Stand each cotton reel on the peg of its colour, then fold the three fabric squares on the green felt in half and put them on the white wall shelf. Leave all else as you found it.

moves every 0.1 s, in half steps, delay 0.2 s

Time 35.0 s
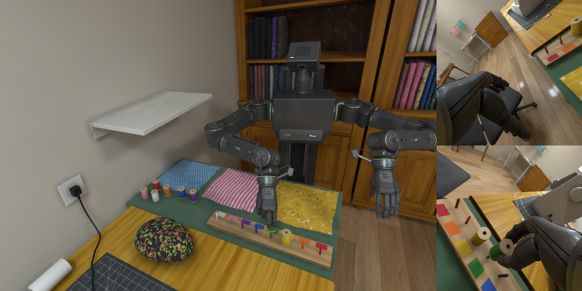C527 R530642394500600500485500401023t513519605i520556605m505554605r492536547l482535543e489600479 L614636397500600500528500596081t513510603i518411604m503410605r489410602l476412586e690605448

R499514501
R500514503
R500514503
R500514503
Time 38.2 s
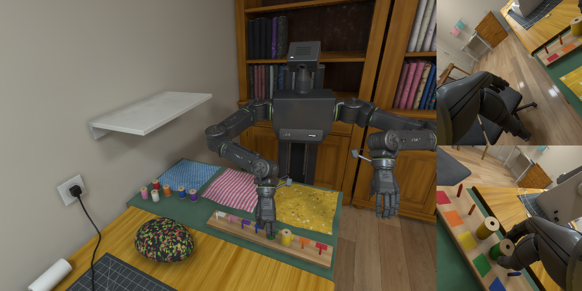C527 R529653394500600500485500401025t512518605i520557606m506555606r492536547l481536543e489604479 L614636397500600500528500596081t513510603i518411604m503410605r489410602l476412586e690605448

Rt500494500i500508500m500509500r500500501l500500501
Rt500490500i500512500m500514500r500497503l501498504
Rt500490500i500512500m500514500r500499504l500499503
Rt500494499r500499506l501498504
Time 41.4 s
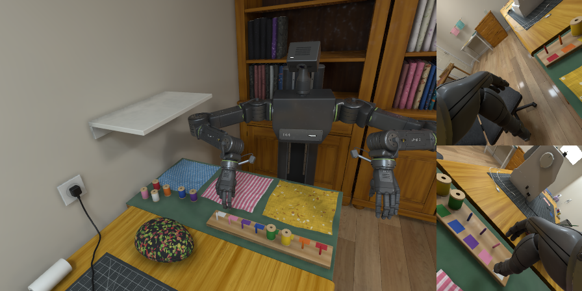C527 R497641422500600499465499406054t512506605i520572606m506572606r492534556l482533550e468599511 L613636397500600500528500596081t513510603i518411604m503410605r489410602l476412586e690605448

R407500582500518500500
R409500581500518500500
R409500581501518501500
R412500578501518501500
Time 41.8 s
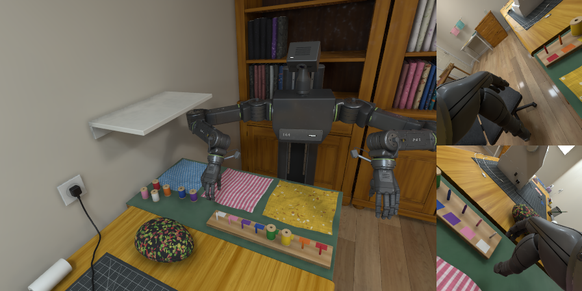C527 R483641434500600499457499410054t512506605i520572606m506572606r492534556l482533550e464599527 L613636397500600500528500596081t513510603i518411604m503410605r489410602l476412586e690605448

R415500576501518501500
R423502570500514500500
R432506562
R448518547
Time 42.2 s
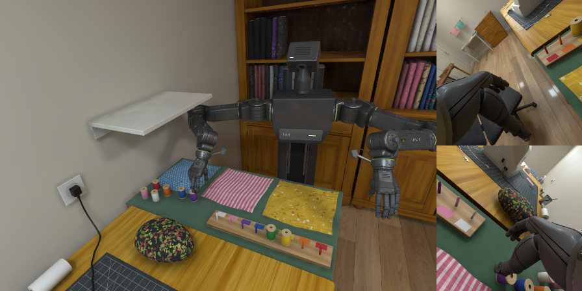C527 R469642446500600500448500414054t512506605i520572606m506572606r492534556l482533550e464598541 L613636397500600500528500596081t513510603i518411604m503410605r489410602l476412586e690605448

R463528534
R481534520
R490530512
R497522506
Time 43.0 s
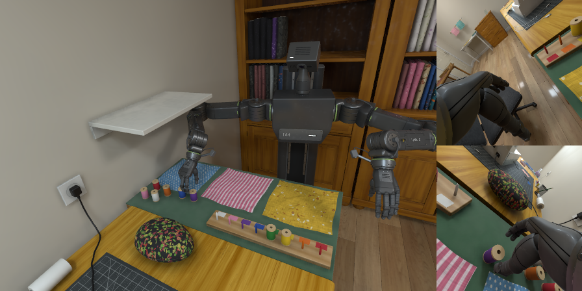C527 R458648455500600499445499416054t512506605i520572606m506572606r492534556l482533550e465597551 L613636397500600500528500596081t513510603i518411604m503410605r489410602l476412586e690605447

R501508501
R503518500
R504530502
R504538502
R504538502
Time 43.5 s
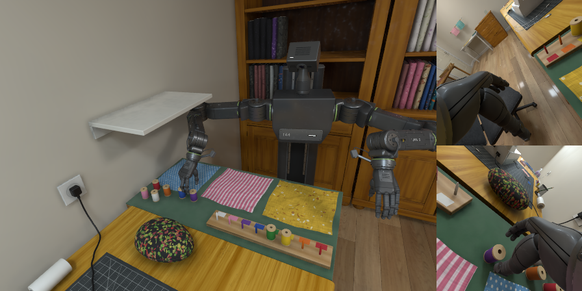C527 R458649455500600499445500416054t512506605i520572606m506572606r492534556l482533550e465597551 L613636397500600500528500596081t513510603i518411604m503410605r489410602l476412586e690605447

R501534501
R501524501
hold
hold
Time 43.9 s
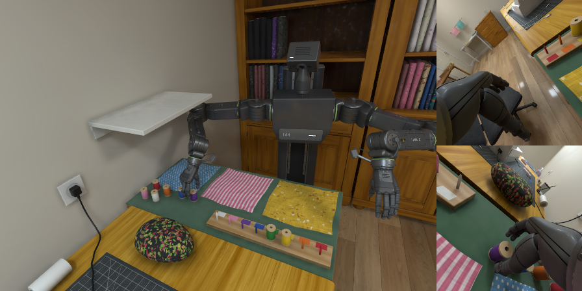C527 R458655455500600500445500416054t512506605i520572606m506572606r492534556l482533550e465598550 L613636397500600500528500596081t513510603i518411604m503410605r489410602l476412586e690605448

hold
hold
Rt500501500m499497500
Rt500503500i500497500m499495500
Rm500495500
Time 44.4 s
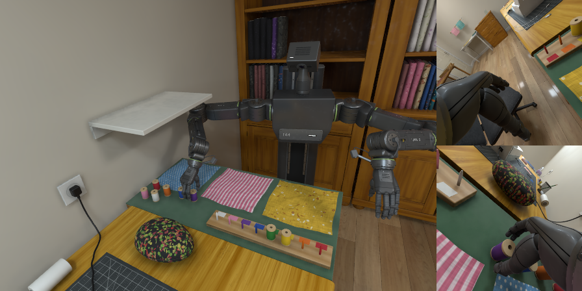C527 R458657455500600499445499416054t512506605i520572606m506572606r492534556l482533550e465598550 L613636397500600500528500596081t513510603i518411604m503410605r489410602l476412586e690605448

Rt500503500m500495500
Rt500503500i500497500m500495500
Rt500503500i500496500m500494500
Rt500503500m500494500
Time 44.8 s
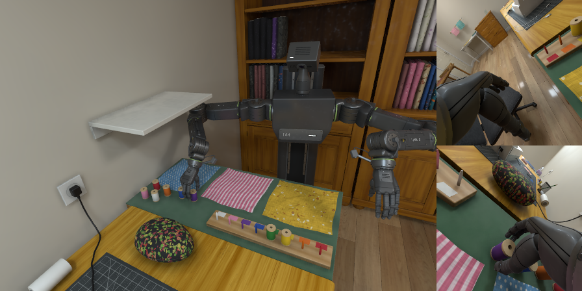C527 R458657455500600499445499416046t512509605i520570606m505566606r492534556l482533550e465598550 L613636397500600500528500596081t513510603i518411604m503410605r489410602l476412586e690605448

Rt500503500i500494500m500494500
Rt500504500i500493500m500494500
Rt500505500i500493500m500494500
Rt500505499i500493499m500494499
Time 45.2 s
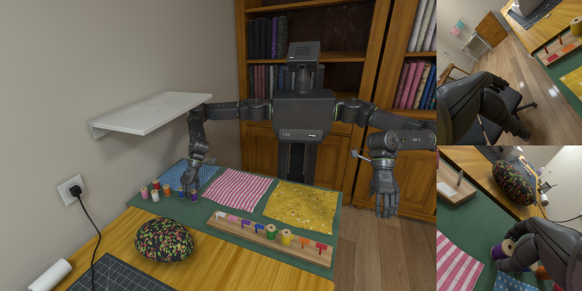C527 R458657455500600499445499416035t512513605i520563606m505558606r492534556l482533550e465598550 L613636397500600500528500596081t513510603i518411604m503410605r489410602l476412586e690605448

Rt500505499i500493499m500494499
Rt500501500i500493500m500499500
hold
Rt500505500i499499500m500498499
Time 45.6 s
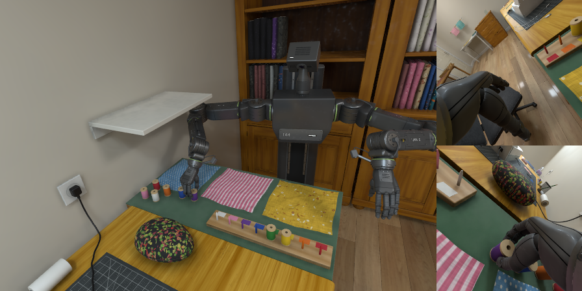C527 R458657455500600499445499416026t513516604i521555606m505554606r492534556l482533550e465598550 L613636397500600500528500596081t513510603i518411604m503410605r489410602l476412586e690605448

Rt501512498i499498498m500495498r500500498l500500499
Rt501513497i499497498l500500498
Ri499496498m500495498r500500497
Rt501512498i499493499m500492498l501500498
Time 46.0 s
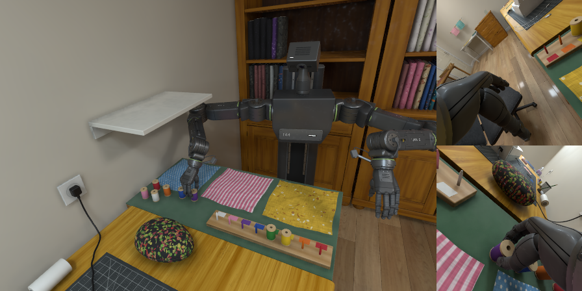C527 R458657455500600499445499416025t513517605i520555605m505554605r492534555l482533549e465598550 L613636397500600500528500596081t513510603i518411604m503410605r489410602l476412586e690605448

Rt501512498r500500498l501501498
Rr500500498
Rt501514497i499493498r500500498l500500498
Rm499493497r500500498l500500498
R501496501t501515497r500500498
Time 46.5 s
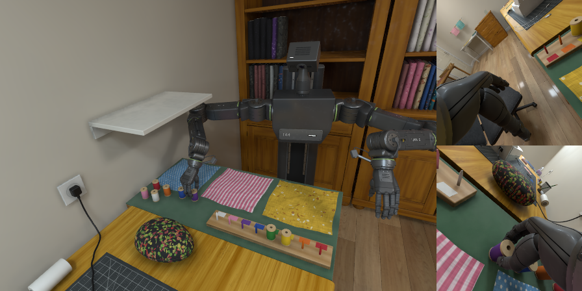C527 R458657455500600499445499416024t513517605i520554606m506553606r492534552l483534546e465598550 L613636397500600500528500596081t513510603i518411604m503410605r489410602l476412586e690605448

R501488501r500500498l500500498
R501478501m500493497r500501498l500501499
R501462501t501516497l500501499
R503446500i499493498
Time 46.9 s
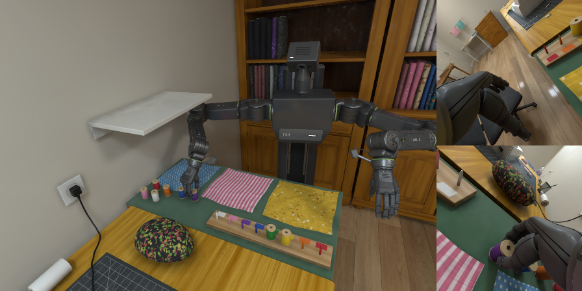C527 R458656455500600500445500416024t513517605i520554606m505552606r492534549l482534544e465598550 L613636397500600500528500596081t513510603i518411604m503410605r489410602l476412586e690605448

R504428499m500492497r499501499l500501499
R510418493500498500500
R529424473500492500500t501517496
R552440450500488500500i499492498r500501499
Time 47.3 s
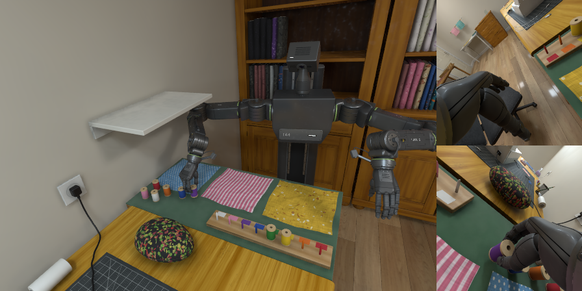C527 R458650455500600499445499416023t513517605i520554606m505553606r492535548l482535543e465597551 L613636397500600500528500596081t513510603i518411604m503410605r489410602l476412586e690605448

R571462429500484500500e491500422 Le499502499
R581478417500482500500
R586488413500480500500
R587492414501480501500
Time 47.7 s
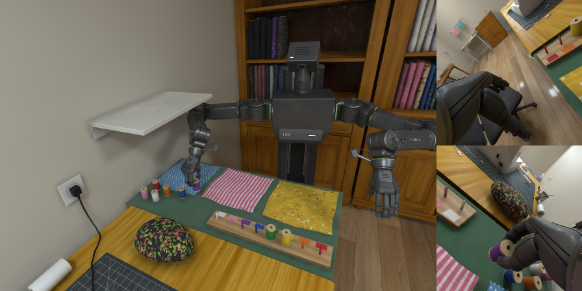C527 R464640449500600500449500414023t513517605i521554606m506553606r491536547l482535543e464597545 L613636397500600500528500596081t513510603i518411604m503410605r489410602l476412586e690606447

R589494413500482500500
R589492413500482500500
R590492412500482500500e517500395
R589494413500480500500e523496395
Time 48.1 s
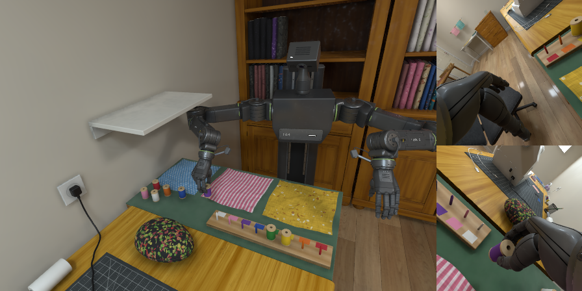C527 R477639436500600500458500409023t513517605i521554606m506553606r492536547l482535543e464598530 L613636397500600500528500596081t513510603i518411604m503410605r489410602l476412586e690606448

R589494413500480500500
R587494414500482500500
R584492420499484499500
R578496425497486500500
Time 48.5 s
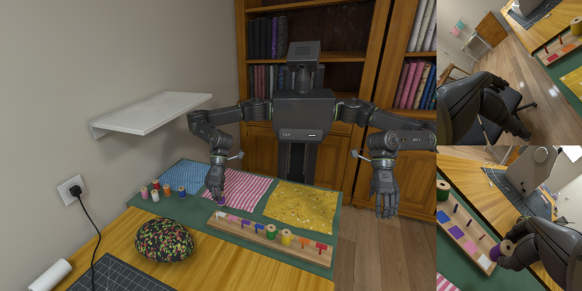C527 R490638422500600501467501406023t513517605i521554606m506553606r492536547l482535543e467597514 L613636397500600500528500596081t513510603i518411604m503410605r489410602l476412586e690606448

R565504438497490500500
R552516450
R534524469
R520526484
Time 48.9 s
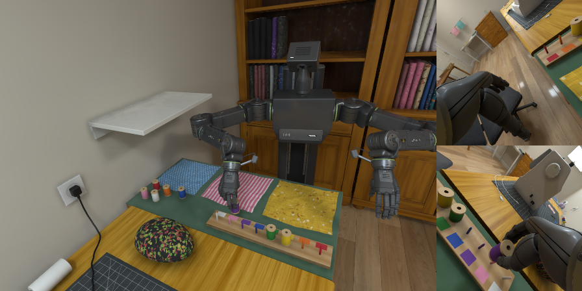C527 R502637410500600501475501403023t513517605i521554606m506553606r492536547l482535543e472598500 L613636397500600500528500596081t513510603i518411604m503410605r489410602l476412586e690606448

R510520493
hold
hold
hold
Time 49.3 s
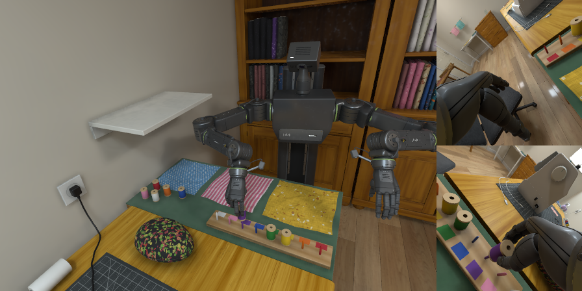C527 R507641406500600500476500403023t513517605i521554606m506553606r492536547l482535543e475600495 L613636397500600500528500596081t513510603i518411604m503410605r489410602l476412586e690606448

hold
Rt502517496
R499500501
R497502503
R497506503
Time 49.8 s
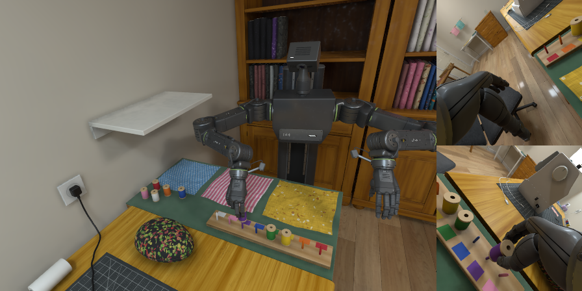C527 R507642406500600500476500403023t513517605i521554606m506553606r492536547l482535543e475600495 L613636397500600500528500596081t513510603i518411604m503410605r489410602l476412586e690606448

R498510504
R498512504
R500514503
R500514503
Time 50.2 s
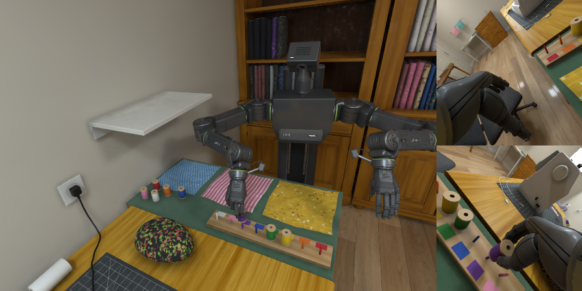C527 R507643406500600500476500403023t513517605i521554606m506553606r492536547l482535543e475601495 L613636397500600500528500596081t513510603i518411604m503410605r489410602l476412586e690606448

R501514501
R501514501
R501514501
R500514503
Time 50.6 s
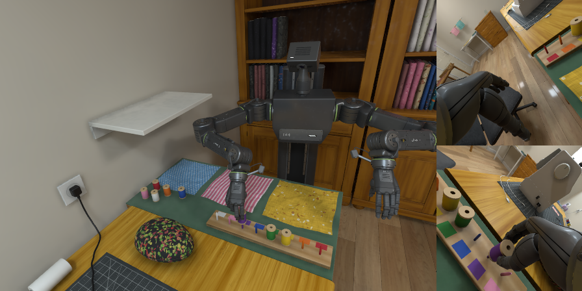C527 R507645406500600500476500403023t513517605i521554606m506553606r492536547l482535543e475601495 L613636397500600500528500596081t513510603i518411604m503410605r489410602l476412586e690606448

R500512503
R499512501
R499514501
R500514503e503500494
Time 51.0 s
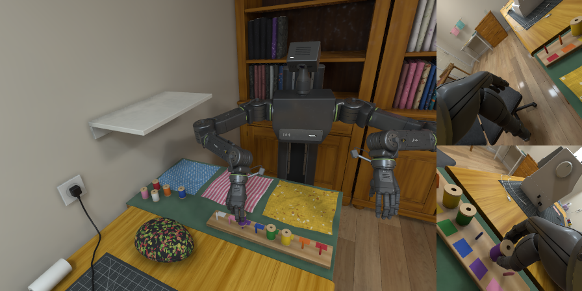C527 R507647406500600500476500403023t513517605i521554606m506553606r492536547l482535543e475602496 L613636397500600500528500596081t513510603i518411604m503410605r489410602l476412586e690606448

R501514501
R501514501
R501514501
R500514503
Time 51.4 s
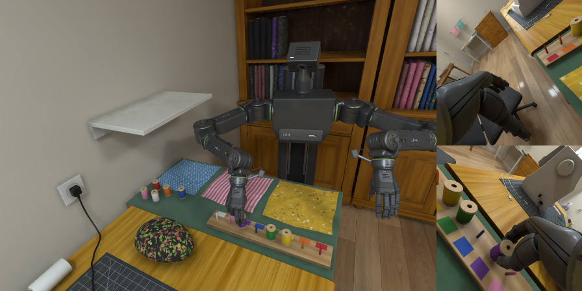C527 R507650406500600500476500403023t513517605i521554606m506553606r492536547l482535543e475603495 L613636397500600500528500596081t513510603i518411604m503410605r489410602l476412586e690606448

R500514503
R500512503
hold
hold
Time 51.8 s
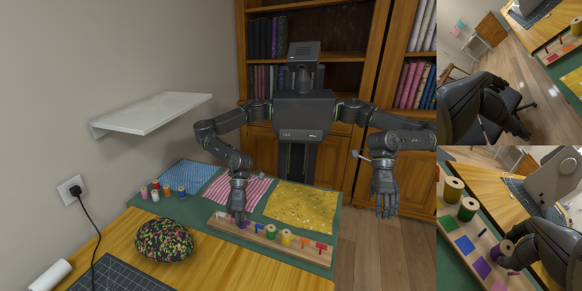C527 R507652406500600500476500403023t513517605i521554606m506553606r492536547l482535543e475604496 L613636397500600500528500596081t513510603i518411604m503410605r489410602l476412586e690606448

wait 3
R501502501
hold
hold
Rt502513497i499494498m499494497
Rt501504499i500498499m500498499
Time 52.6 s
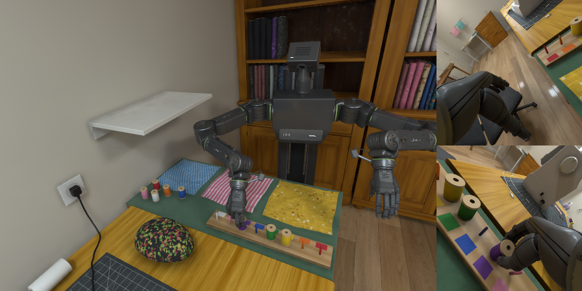C527 R507653406500600500476500403023t513517605i521554606m506553606r492536547l482535543e475604495 L613636397500600500528500596081t513510603i518411604m503410605r489410602l476412586e690606448

Rt500499500i500501500m500501500
Rt500499500i500502500m500502500
Rt500499500i500502500m500502500
Rt500498500i500503500m500502500
Rt500495500i500507500m500507500r500499501l500499501
Rt500491500i499512500m500514500r500498503
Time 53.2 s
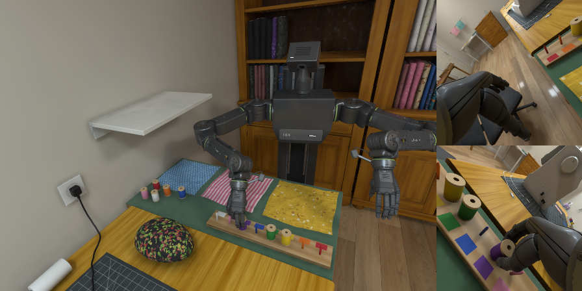C527 R507653406500600500476500403027t513515605i521556606m506555606r492536547l482535543e475604495 L613636397500600500528500596081t513510603i518411604m503410605r489410602l476412586e690606448

Rt500489500i499514500m500516500r500499505l500498504
Rt500493500l500499503
Rt500498500r500500502
Rt500501500r500500503l501500504
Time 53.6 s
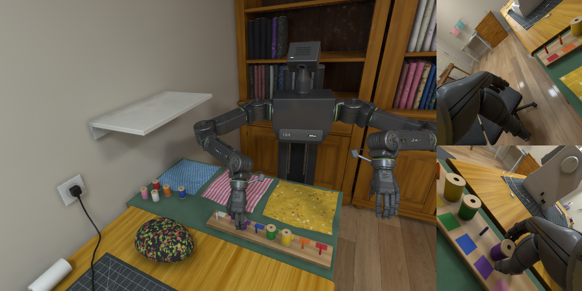C527 R507653406500600500476500403047t513507605i520568606m506567606r492534550l482534544e475604495 L613636397500600500528500596081t513510603i518411604m503410605r489410602l476412586e690606448

hold
Rt500501500
Rr500500502
hold
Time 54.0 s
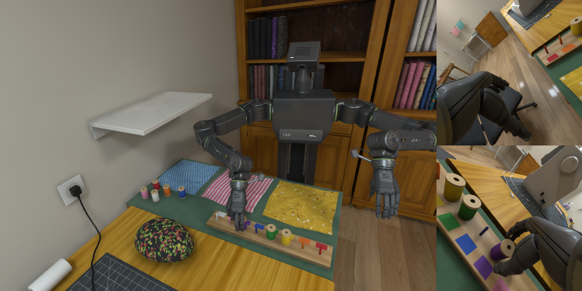C527 R507653406500600500476500403054t513505605i520573606m506572606r492534553l482533549e475604495 L613636397500600500528500596081t513510603i518411604m503410605r489410602l476412586e690606448

hold
R499490501
R500478503
R500462503
R497450506
R485442514
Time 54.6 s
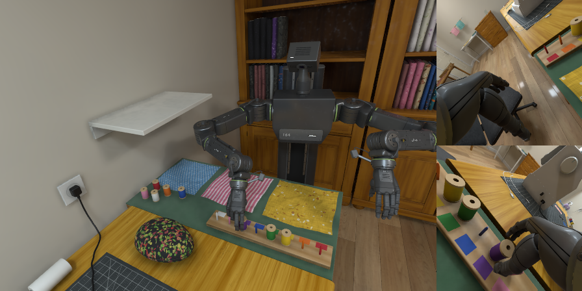C527 R507652406500600500476500403054t513506605i520573606m506572606r492534555l482533550e475604496 L613636397500600500528500596081t513510603i518411604m503410605r489410602l476412586e690606448

R469440528500504500500
R447454549500508500500
R429472568500514500500
R416488580500516500500e463490583
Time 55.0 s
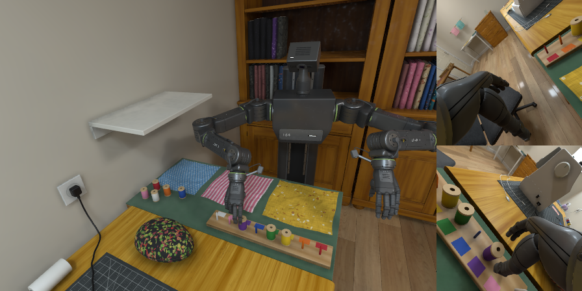C527 R505645407500600500476500403054t513506605i520573606m506572606r492534555l482533550e474601497 L613636397500600500528500596081t513510603i518411604m503410605r489410602l476412586e690606448

R409496587501518499500e464492593
R406498587501518499500e466488599
R404500588501520499500
R406500587501520501500
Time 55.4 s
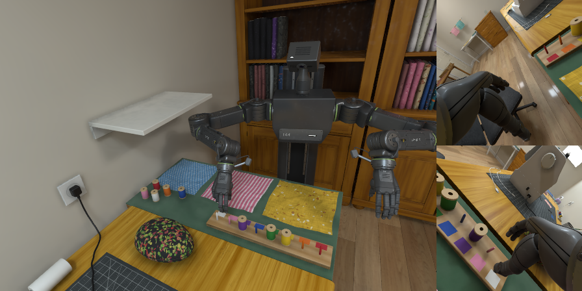C527 R491641420500600500467500406054t513506605i520573606m506572606r492534555l482533550e467599513 L613636397500600500528500596081t513510603i518411604m503410605r489410602l476412586e690605448

R407498588501520501500
R407500588501518501500
R407500588500518500500
R406500587500518500500
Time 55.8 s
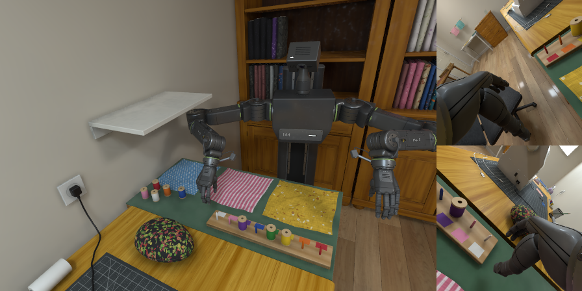C527 R479641431500600500459500409054t513506605i520573606m506572606r492534555l482533550e464598525 L613636397500600500528500596081t513510603i518411604m503410605r489410602l476412586e690606448

R406498587500520500500
R407500588500520500500
R409500587501520501500
R413500583501516501500
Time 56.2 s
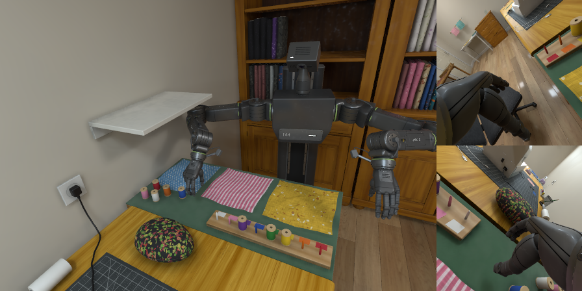C527 R464642444500600500450500413054t513506605i520573606m506572606r492534555l482533550e463598540 L613636397500600500528500596081t513510603i518411604m503410605r489410602l476412586e690606448

R423504573501514501500
R438516560
R456528543
R473534527500502500500
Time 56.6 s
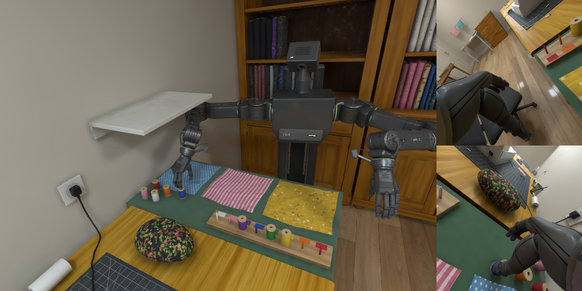C527 R451642457500600500442500418054t513506605i520573606m506572606r492534555l482533550e465596552 L613636397500600500528500596081t513510603i518411604m503410605r489410602l476412586e690606448

R487532515
R495522507
R500512503
hold
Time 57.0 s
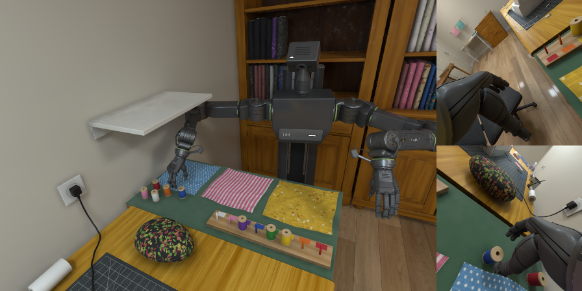C527 R445646462500600500441500420054t513506605i520573606m506572606r492534555l482533550e466596556 L613636397500600500528500596081t513510603i518411604m503410605r489410602l476412586e690606447

hold
hold
hold
hold
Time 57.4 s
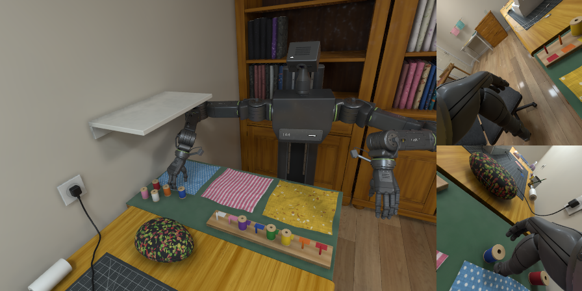C527 R444648462500600500440500420054t513506605i520573606m506572606r492534555l482533550e466596556 L613636397500600500528500596081t513510603i518411604m503410605r489410602l476412586e690606447

hold
R503496500
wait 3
R501498501
hold
hold
R501508501
R501518501
R501532501
R501538501
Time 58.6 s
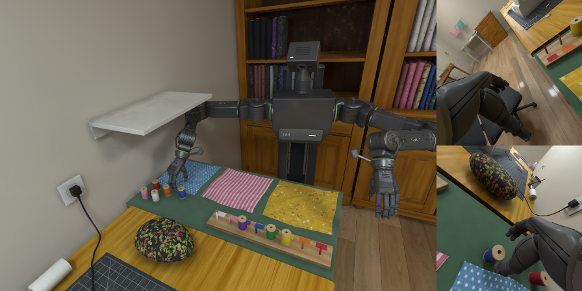C527 R445648462500600500440500420054t513506605i520573606m506572606r492534555l482533550e466596556 L613636397500600500528500596081t513510603i518411604m503410605r489410602l476412586e690606447

R501540501
R501536501
R503524500
R503512500
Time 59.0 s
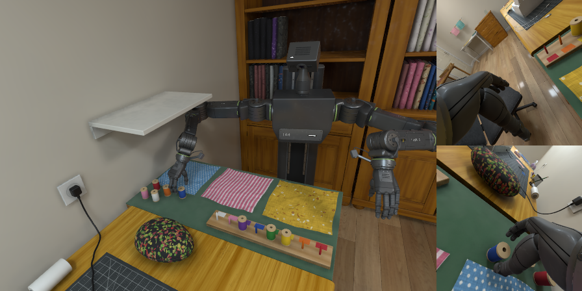C527 R444653462500600500440500420054t513506605i520573606m506572606r492534555l482533550e466597555 L613636397500600500528500596081t513510603i518411604m503410605r489410602l476412586e690606447

hold
hold
hold
Rt500502500i500498500m500497500
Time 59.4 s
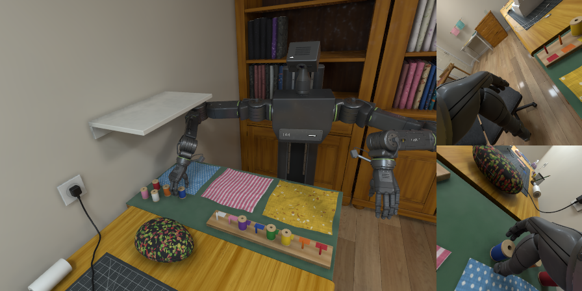C527 R445657462500600500441500420054t513506605i520573606m506572606r492534555l482533550e466597554 L613636397500600500528500596081t513510603i518411604m503410605r489410602l476412586e690606447

Rt500504500i500496500m500495500
Rt500504500m500495500
Rt500504500i500496500m500494500
Rt500504500i500496500m500494500
Rt500504500i500495500m500494500
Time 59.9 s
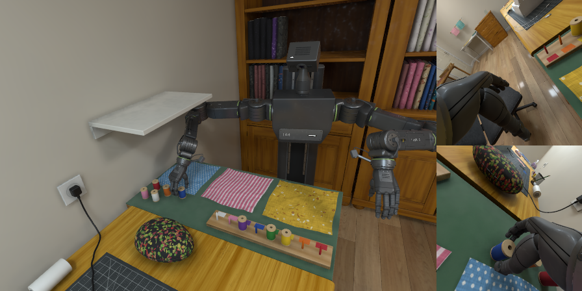C527 R445657462500600500441500420048t513509605i520569606m506568606r492534555l482533550e466597554 L613636397500600500528500596081t513510603i518411604m503410605r489410602l476412586e690606447

Rt500504500i500495500m500494500
Rt500504500i500494500m500494500
Rt500504500i500494500m500494500
Rt500505500i500494500m500494500
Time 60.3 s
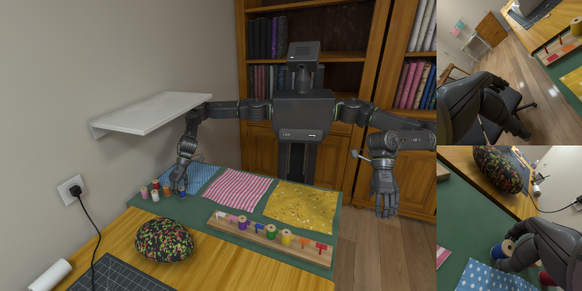C527 R445657462500600500440500420037t513513605i520564606m506561606r492534555l482533550e466597554 L613636397500600500528500596081t513510603i518411604m503410605r489410602l476412586e690606447

Rt500505500i500494500m500494500
Rt499500500i500494500m500498500
Ri500494500m500499499
Rt500503500i500497500m500497499
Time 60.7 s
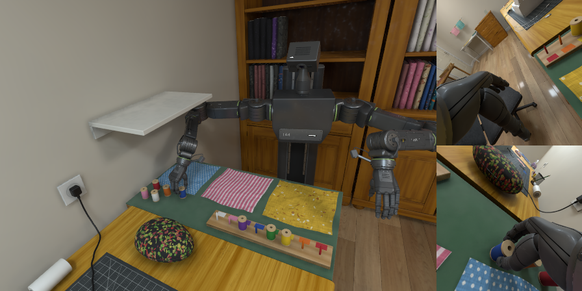C527 R445657462500600500440500420027t513516605i520557606m506556606r492534555l482533550e466597554 L613636397500600500528500596081t513510603i518411604m503410605r489410602l476412586e690606447

Rt501510498i500498499m499495498
Rt502517497i499496498m499492498r500500497l500500498
Rt502520495i499493497m499491496
Rt501518496
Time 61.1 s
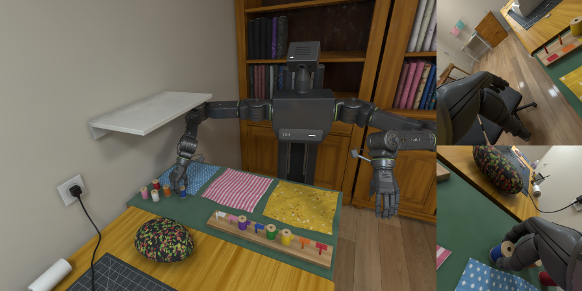C527 R445657462500600500440500420026t512516605i520554606m506554606r492534555l482533550e466597554 L613636397500600500528500596081t513510603i518411604m503410605r489410602l476412586e690606447

Ri499492498m500490496r500500498l500500498
Rr500500498
Rr500500498l501500498
hold
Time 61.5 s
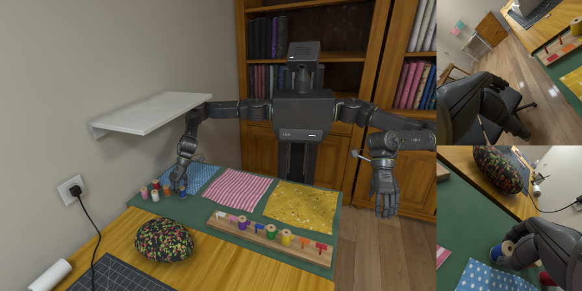C527 R445657462500600500440500420024t513517605i520554605m505554606r492534552l482533548e466597554 L613636397500600500528500596081t513510603i518411604m503410605r489410602l476412586e690606447

Rr500500498l500501498
R501496501
R501490501
R501478501r500501498l500500498
R501464501
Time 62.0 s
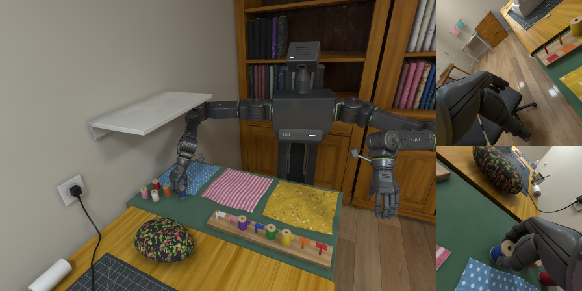C527 R445657462500600500440500420024t513517605i520553605m505554606r492534549l482534545e466597554 L613636397500600500528500596081t513510603i518411604m503410605r489410602l476412586e690606447

R501450501
R503436500
R506426497r499501499l500501500
R525426483500496500500
